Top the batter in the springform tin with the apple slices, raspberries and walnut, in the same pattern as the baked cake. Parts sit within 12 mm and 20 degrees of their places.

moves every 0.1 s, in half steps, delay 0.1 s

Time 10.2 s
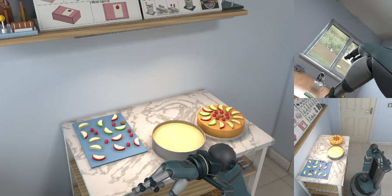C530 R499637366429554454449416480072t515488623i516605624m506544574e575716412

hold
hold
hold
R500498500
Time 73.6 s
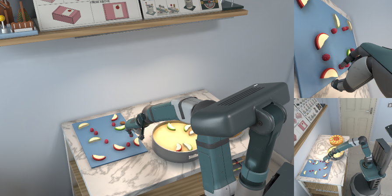C530 R487714525519593530417499555025t515519624i515574625m506544574e544621430

R500528500
R500516500
R500508500
hold
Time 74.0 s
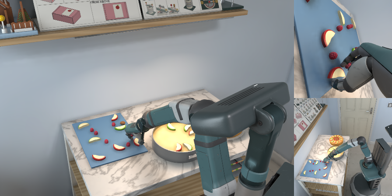C530 R487719525519593530417499555025t515519624i515574625m506544574e543622432

hold
Rt500513500i500488500
hold
Rt501507500i500493500
Rt501505499i500496499m500500498
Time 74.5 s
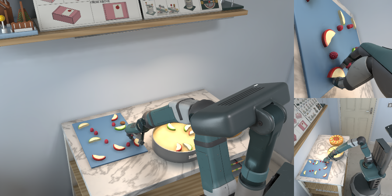C530 R487719526519593530417499555012t514527625i515566626m507544574e542622433

Rm500500497
Rt501505499i500495499m500500497
Rt501504499m500500497
Rm500500497
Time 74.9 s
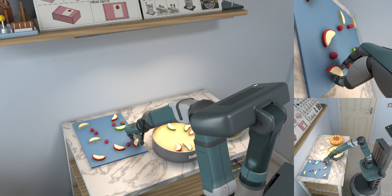C530 R487719526519593530417499555010t515529624i515564626m507544572e542622433

hold
R500494500
R500482500
R509462505501500498500
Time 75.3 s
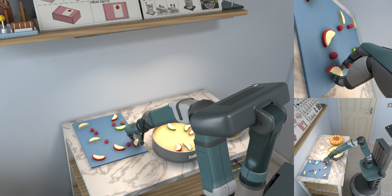C530 R487719526519593530417499555010t515529624i515564626m507544569e543622432

R524440510501498494500
R549430520502498489500
R574434532503498483500
R594446542503496479500
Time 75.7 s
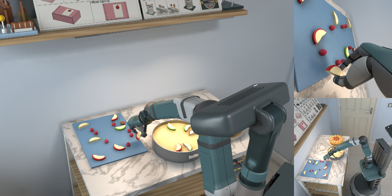C530 R492708528522592532416502554010t515529624i515564626m507544569e546620428

R605458546503496476500
R611468548503496476500t499504499i501496499m500500499
R613478549501494475500
R610488547500494477500
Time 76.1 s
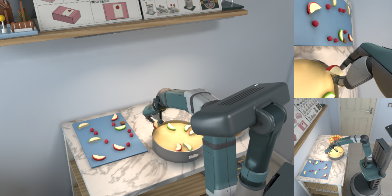C530 R513698537535587534416514552010t515529624i515564626m507544569e550620428

R603500545499496478500
R583510536500496484500
R554518523499498490500
R529516510500498496500
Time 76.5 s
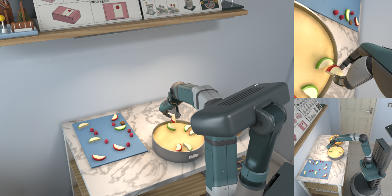C530 R533697545546581535417526549010t514529624i516564626m507544568e553621433

hold
R504504500
R502500501500500500500
hold
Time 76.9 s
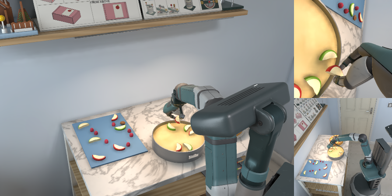C530 R537700547548580536417528548010t514529624i516564626m507544568e553621434

R500508500
R500524500
R500534500
R500536500
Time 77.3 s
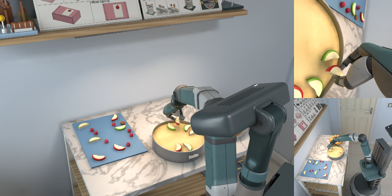C530 R537703547548580536417528548010t514529624i516564626m507544568e553622435

R500530500
R500520500
R500510500
R500504500
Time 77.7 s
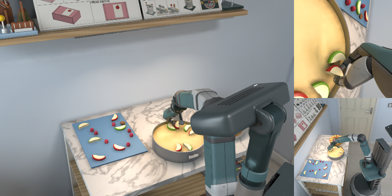C530 R537708547548580536417528548010t514529624i516564626m507544568e553622437

Rt500502500i500498500
R501500498t500501500i500499500
R504498498t500498500i500502500
R505498496500502500500t500496500i500504500
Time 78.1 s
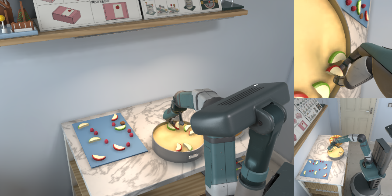C530 R537708547548580536417528548011t514529624i515564626m507544568e553622437

R504498498t500496500i500504500
Rt500498500i500504500m500500501
Rt501499500m500500502
Ri500501499
Rm500500502
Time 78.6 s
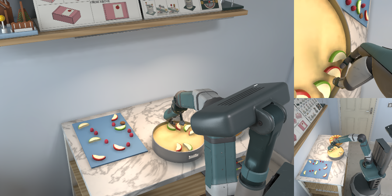C530 R538708546548580535417528549017t514525624i516570626m507544569e553622436

R500494500m500500502
R500480500m499499504
R486464501500504504500t500498500i499501500
R462452505499512513500m500500502
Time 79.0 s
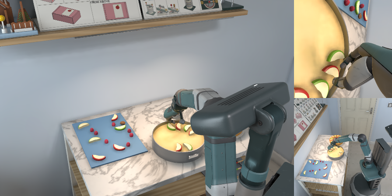C530 R537705546548580535417528549017t515525624i516570625m506543573e553622436

R432456508496522523500
R405474511492530533500
R390492513491536539500
R384506515490538541500
